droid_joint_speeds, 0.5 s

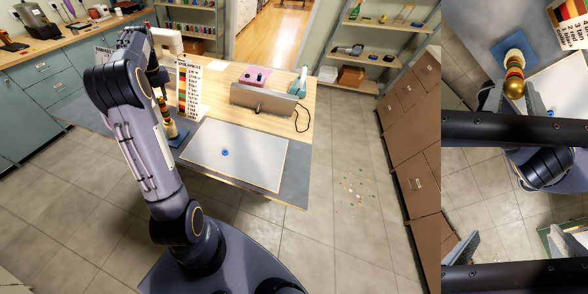R joints -32 -30 -3 104 -21 115 22, 179 -279 350, 0 0 -100, 0 100 0, 110. L joints 31 19 -17 59 -8 88 -161, 368 591 243, 0 0 -100, 91 -40 0, 32. Torso joints 506. Camera 33 44 653, 51 36 -78, 57 -82 0

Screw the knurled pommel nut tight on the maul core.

[0.00, 0.00, 0.00, 0.00, 0.00, 0.00, 0.00, 0.00, 0.00, 0.00, 0.00, -0.01, 0.00, 0.00, 0.01, 0.62, 0.000]
